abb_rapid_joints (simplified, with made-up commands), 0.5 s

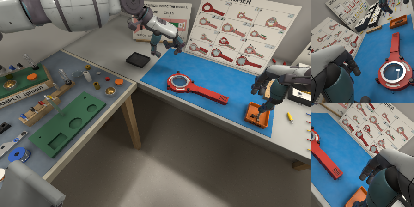R joints 83 51 -50 129 50 -87 47, 641 -144 120, 0 -1 -100, 96 28 0, 56, tips 21 19 153, 30 96 155, 6 96 154. L joints 115 64 -90 104 105 -46 -27, 738 247 110, 8 -9 -99, -52 85 -12, 35, tips 23 -20 140, 23 -97 142, 8 -54 93. Torso joints 420. Base. Camera 208 34 500, 53 27 -80, 46 -89 0
T_ROB_R: MoveAbsJ [82.5,51.1,-49.9,129.2,50.4,-87.3,46.9], v10, fine, tool0;
T_ROB_R: g_MoveTo 56.2;
T_ROB_R: Set_thumb [20.9,19.4,153.1];
T_ROB_R: Set_index [29.9,96.0,154.8];
T_ROB_R: Set_middle [5.5,96.1,154.2];
T_ROB_L: MoveAbsJ [114.6,64.5,-89.7,103.7,104.5,-45.9,-27.1], v10, fine, tool0;
T_ROB_L: g_MoveTo 35.3;
T_ROB_L: Set_thumb [23.5,-19.9,139.7];
T_ROB_L: Set_index [22.9,-96.8,141.7];
T_ROB_L: Set_middle [8.3,-54.4,92.8];
Set_torso [420.1];
Set_base [0.0,0.0,0.0];

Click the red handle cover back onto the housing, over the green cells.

Stop;
